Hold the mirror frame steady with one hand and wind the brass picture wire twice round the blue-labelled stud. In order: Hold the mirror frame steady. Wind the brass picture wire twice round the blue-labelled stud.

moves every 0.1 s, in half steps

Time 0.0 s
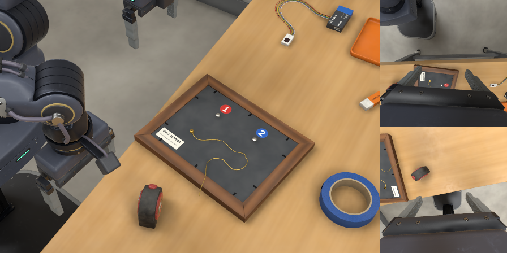C552 R456696371500600500438500422110e380621362 L481696466500600500562500578110e412614494

R497498500500500500460 L497498500500500500460
R504502515502500499460 L508502484500502500460
R515506536505502496460 L523506460500504500460
R527512560506502495500 L542510436500506500500
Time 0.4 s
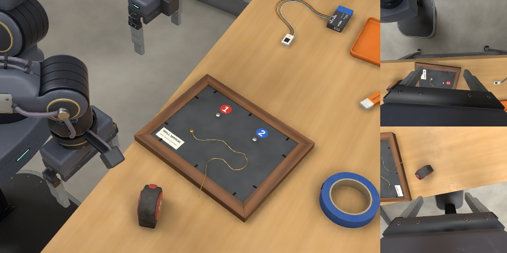C552 R459697376501600502437502422099e382621362 L485697460499600500564500577096e417614493

R533516575507502492460 L553512418500508500460
R537520587508502491460 L561516407499510498460
R537520587510502493465 L561518407499510498460
R539524586511502492500 L561520405499510498460
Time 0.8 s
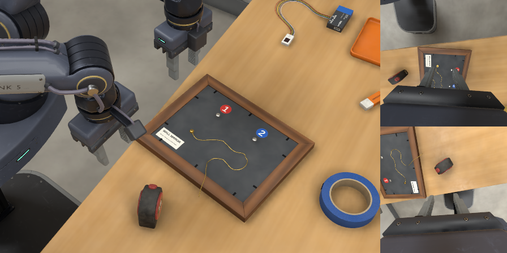C552 R468702395507599508436511424042e390624368 L499701439499600500569500572038e437616484

R537528582510502490500 L561524407499510498500
R535532581510502490500 L559528409499510498500
R534538582512504489500 L559532409499512498500
R532548573512504489500 L557544413499514498500
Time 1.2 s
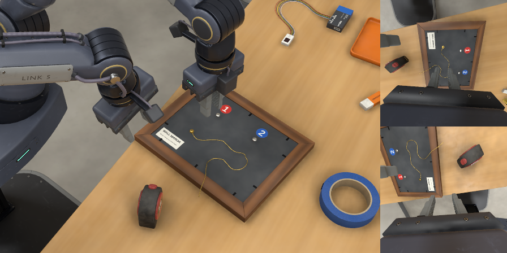C552 R477710413514598516436521427042e398628375 L512709419499600500575501566020e455623471

R526560565513504488500 L553558418499514498500
R519562546511502492500 L540562440500512497500
R509556526506500495500 L524562465500508497500
R501538512 L509544486
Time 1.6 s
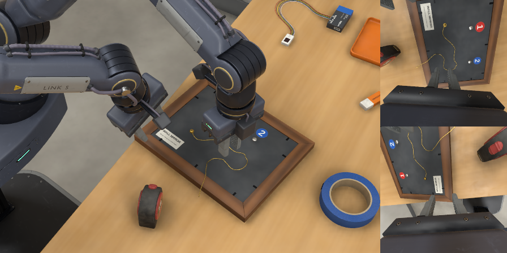C552 R481724422519596522436529429042e405633378 L520723407499600501580500560020e467633458

L502516496
R497500500 L497500500
hold
hold
hold
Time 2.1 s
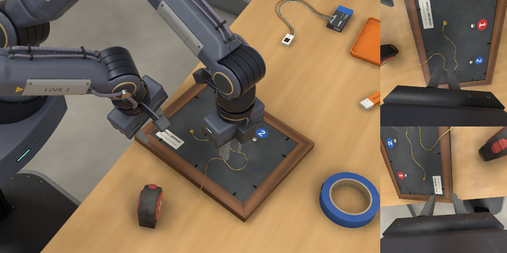C552 R481724422520596522436529429042e406634378 L520724407500600500580500560020e468634458

hold
R494498499 L496496501
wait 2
R497500500 L497500500
R497516500 L498516501
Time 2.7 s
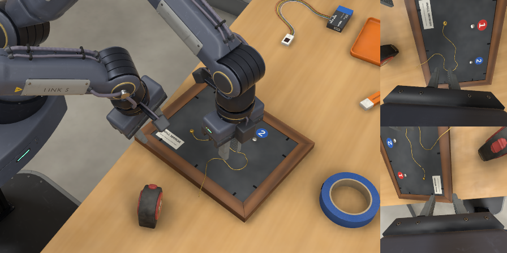C552 R481724422520596522436529429042e405634378 L520723407500600500580500560020e468634458

R499534498 L498532501
R499540498502502499500 L500540500
R499538498 L500540500
R497528500 L497528500
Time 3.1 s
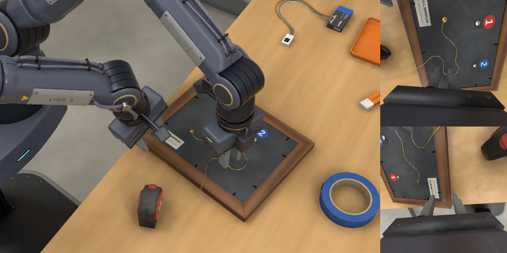C552 R481733422520595522436530430042e408637379 L520732407500600500580500560020e470636456

R497516500 L497518500
R497510500 L497510500
R497506500 L497506500
hold
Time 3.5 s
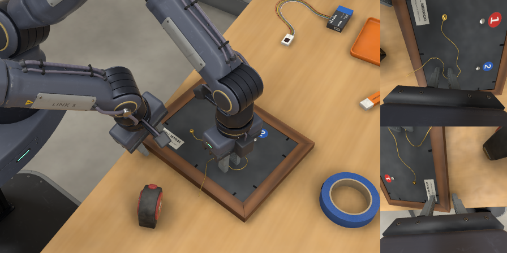C552 R481736422520595522436530430042e409638379 L520735407500600500580500560020e471638456

hold
R500498500500500500460 L497498500498500501480
R500498500500500500460
R497498500500500500460 L497498500
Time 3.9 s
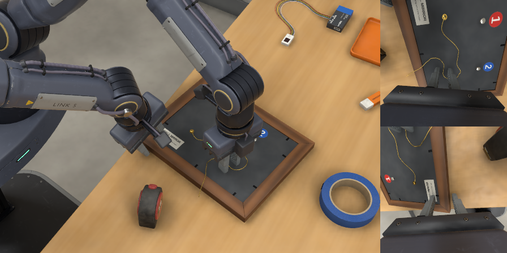C552 R481736422520595522436530430038e410638379 L520735407499600500580501560020e472638456

R497498500500500500462
R498498501
hold
hold
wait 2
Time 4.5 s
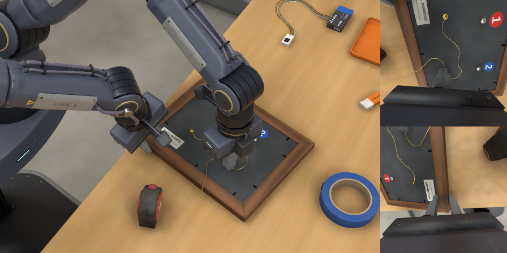C552 R481736422519596522436529429026e410638379 L520735407499600500580501560000e472638456

hold
R498498501500502497510 L497498500500500497512
R497498500500502497508
L497498500500500500500
hold
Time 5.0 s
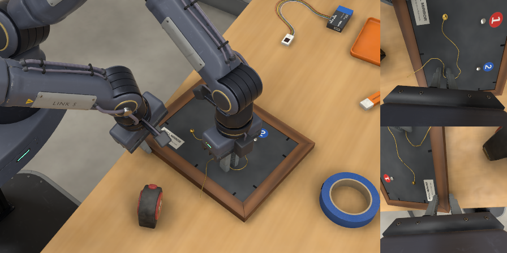C552 R481736422520596521436529429033e409638379 L520735407500600500580500560012e471638456

hold
R497498500500500500500
R500500500
L497500500
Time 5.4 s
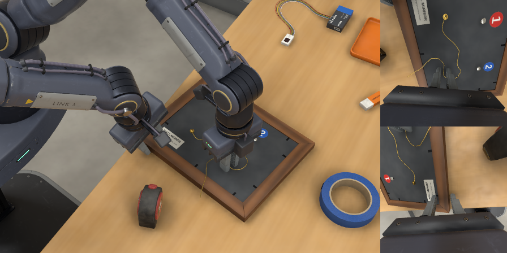C552 R481736422520596522436529429034e410638379 L520735407500600500580500560012e471638456

R500502497 L497502500
hold
R500500500500498500466 L497504500500500500488
hold
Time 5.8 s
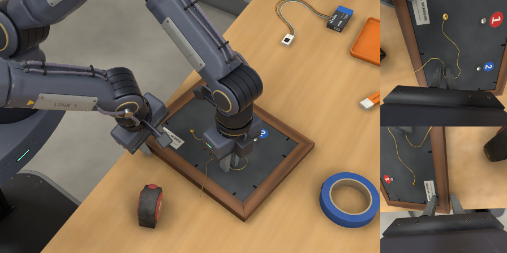C552 R481736422520596522436529429034e410639379 L520735407500600500580500560012e471638456

hold
hold
hold
L497504500
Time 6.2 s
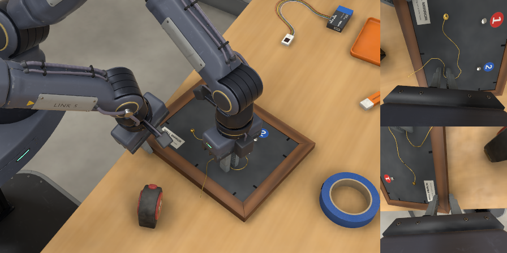C552 R481736422520595522436530429027e410639379 L520735407500600500580500560012e472638456

R497502500500500500500
hold
hold
hold
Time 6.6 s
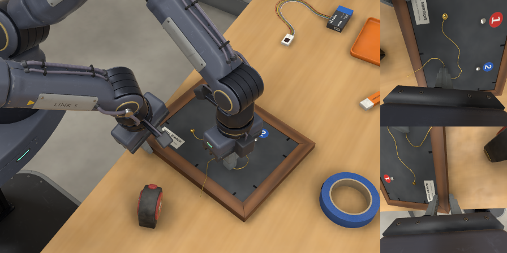C552 R481736422520596522436530429026e410639379 L520735408500600500580500560000e472638456

hold
hold
R498506501500502500500 L493498498502484503500
L495490496505464506500
R498508501 L499484498506448508500
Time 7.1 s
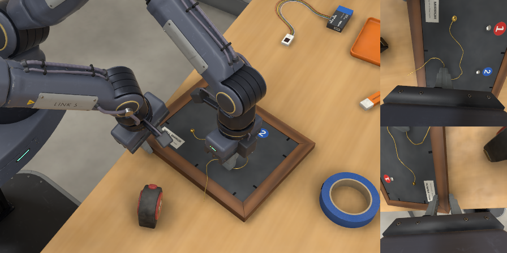C552 R481736422520596522436529429026e410639379 L520734407497600502567501574000e472638454

L504482502507436510500
L507484502507432512500
L510486503505432514500
L515488504504432512500
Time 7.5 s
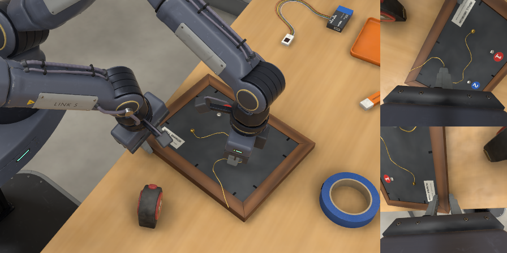C552 R481736422520596522436529429026e410639379 L522731408486599502522501598000e473641450

L519488506502432513500
L520490507500434513500
L523492508498432514500
L525496506495432514500
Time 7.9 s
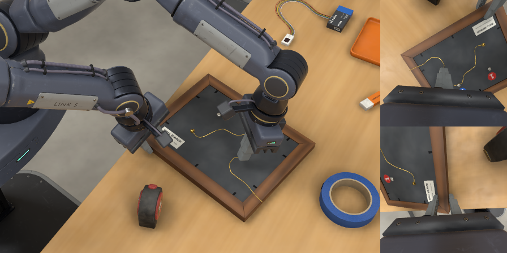C552 R481736422520596522436529429026e410639379 L528729409477597492469500595000e476645450

L526496508494432512500
L526496508493434510500
L530498507491432512500e513514528
L532498509490430510500
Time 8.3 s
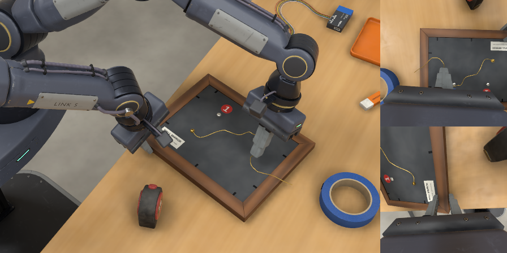C552 R481736422520596522436529429026e410639379 L534729411477594474426500567000e479648454

L530500507489432508500
L530500507488432507500
L530500507488432504500
L529500508487432502500
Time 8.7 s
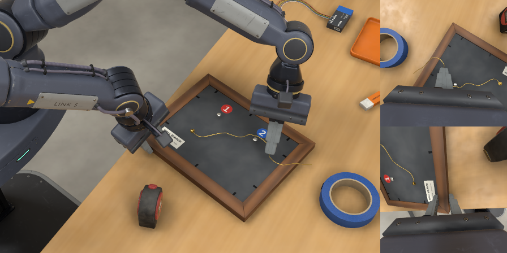C552 R481736422520596522436529429026e410638379 L542730412491590457402500521000e479647460

L528502507486436501500
L531504504490450500500
L530506500494470499500
L522508499497486500500
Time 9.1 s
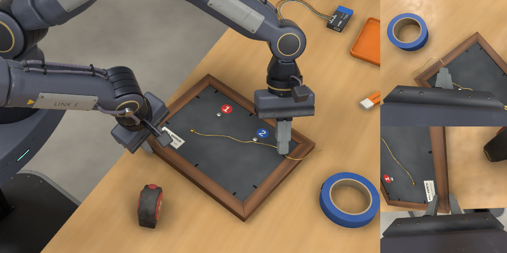C552 R481736422520596521436529429026e410639379 L548731413505587450401499489000e478645463

L513508500
L508506501
L504504502
L501500502500500497500
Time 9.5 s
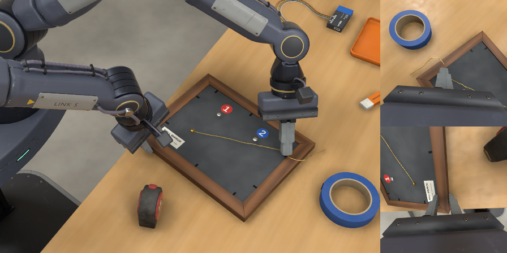C552 R481736422520596521436529429026e410639379 L550733413505587450401499488000e479647462

hold
L502496499
hold
hold
L502498516
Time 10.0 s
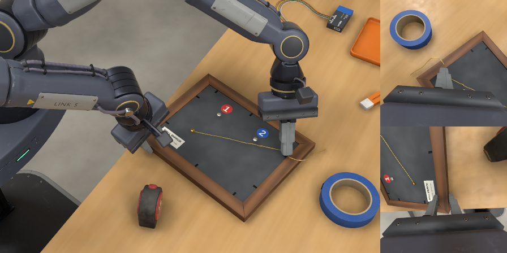C552 R481736422520596521436529429026e410639379 L550733414506587450401500488000e479647462

L504500529
L504498532
L500494530
L498496537
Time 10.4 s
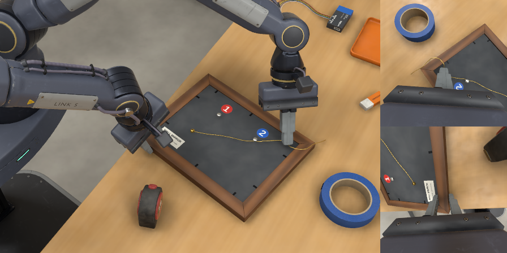C552 R481736422520596521436529429026e410639379 L551733421506587450401500488000e479646466

L491498542
L480498547
L471496552
L459494545
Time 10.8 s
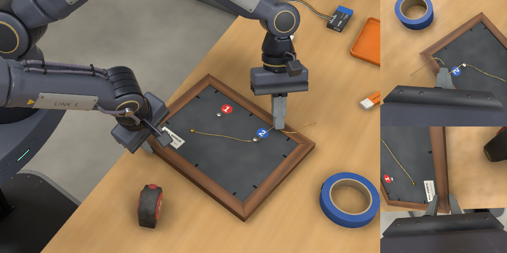C552 R481736422520596521436529429026e410639379 L546733431506586450401500488000e477643471

L449494538
L444496525
L438496511
L440496497
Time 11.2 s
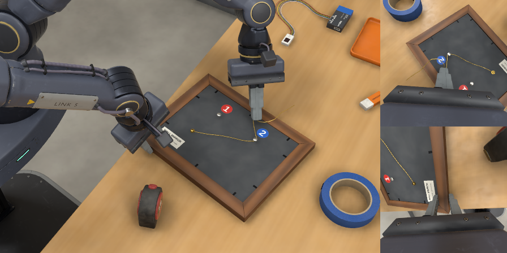C552 R481736422520596521436529429026e410639379 L534732436507586450401501488000e469635476

L441498484
L446498471
L456498461
L465498454
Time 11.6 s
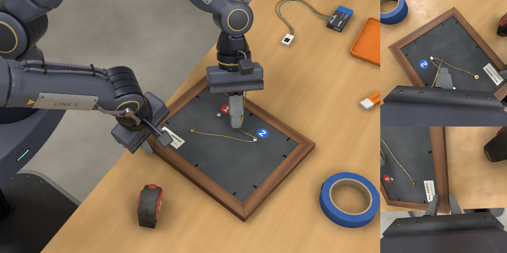C552 R481736422520596521436529429026e410639379 L524732429506587450401500488000e464630476

L476498448
L489498446
L501498447
L515498449
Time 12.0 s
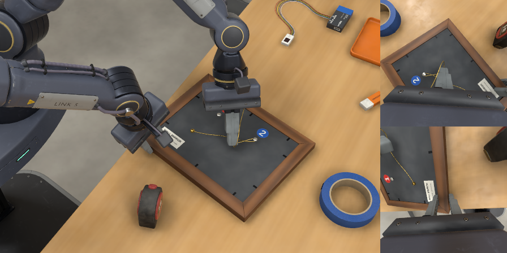C552 R481736422520596521436529429026e410639379 L523732417506587450401500488000e464630471

L524498455
L532498463
L538498471
L542498483
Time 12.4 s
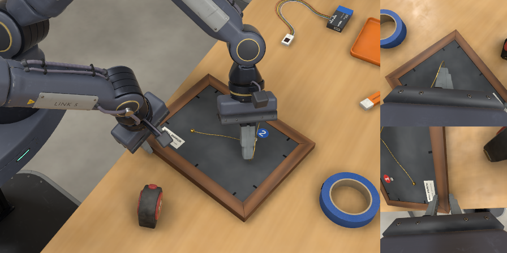C552 R481736422520596521436529429026e410639379 L531732410506587451401500488000e469634465

L545498494
L545498504
L542498513
L538498524
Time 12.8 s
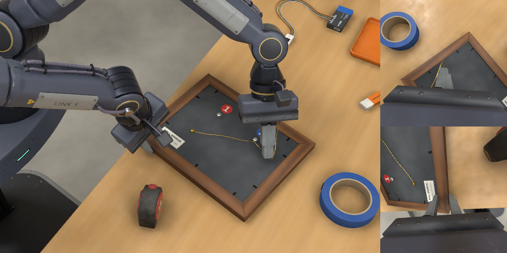C552 R481736422520596521436529429026e410638379 L541732411506587450401500488000e474639463

L531498532
L523498538
L513498540
L504498542
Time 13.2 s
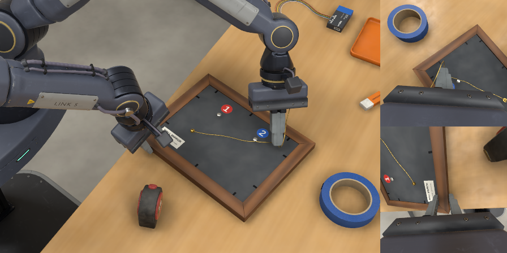C552 R481736422520596521436529429026e410638379 L546732420506587450401500488000e476642466

L495498541
L483498538e493492528
L476498535
L472500529
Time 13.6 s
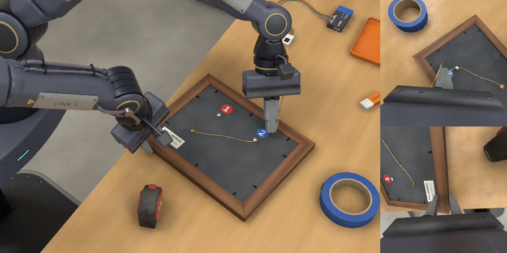C552 R481736422520596521436529429026e410639379 L542732428506587450401500488000e474640472

L466498521
L461498511
L459498505
L462498496
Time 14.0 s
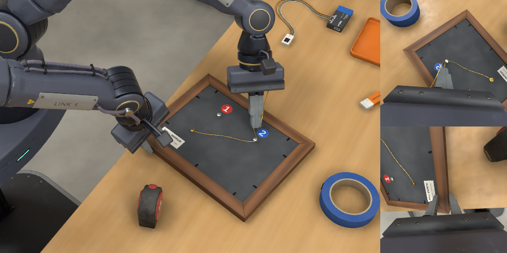C552 R481736422520596521436529429026e410639379 L534732430506586450401500488000e470635475

L464498489
L466498481
L474498475
L480498470
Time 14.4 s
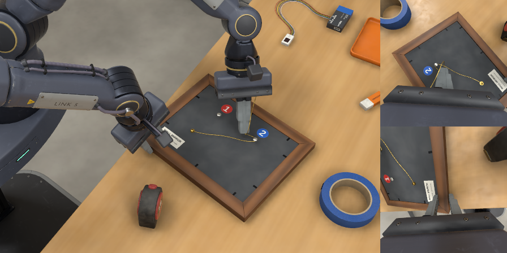C552 R481736422520596521436529429026e410639379 L528732426506587450401500488000e466632474

L487498470
L493498468
L500500467
L510498470
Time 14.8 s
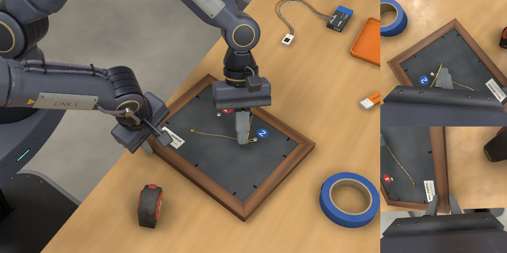C552 R481736422520596521436529429026e410639379 L528732419506587450401500488000e467632471

L515498474
L519498478
L521498484
L523498490
